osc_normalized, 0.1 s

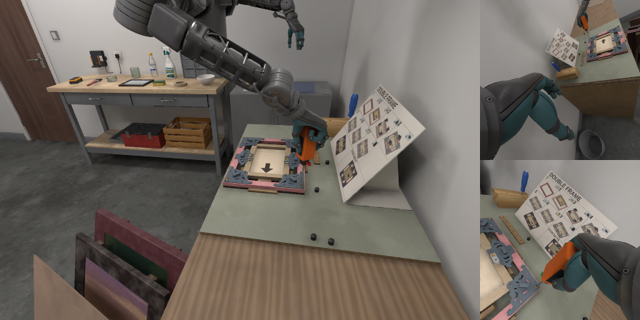R 451 -469 1029, -1 7 -100, 91 42 2, 36, tips 11 20 124, 24 70 125, 7 72 125, -10 44 56. L 379 399 1196, 1 0 -100, -57 82 -1, 80, tips 14 0 125, 23 -94 126, 6 -94 125, -10 -40 66. Base. Camera 409 -1156 1392, -20 83 -52, 98 21 -5

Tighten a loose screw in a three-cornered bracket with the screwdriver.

[0.004, 0.001, 0.018, 0.003, -0.001, 0.008, 0.57, 0.011, -0.004, -0.002, 0.000, 0.000, 0.000, 0.000, 0.000, 0.000, 0.000, 0.000, 0.000, 0.000, 0.000, 0.000, 0.000, 0.000, 0.000, -0.66, 0.000, 0.000, 0.000, 0.000, 0.000, 0.000, 0.000, 0.000, 0.000, 0.000, 0.000, 0.000, 0.000, 0.000, 0.000]
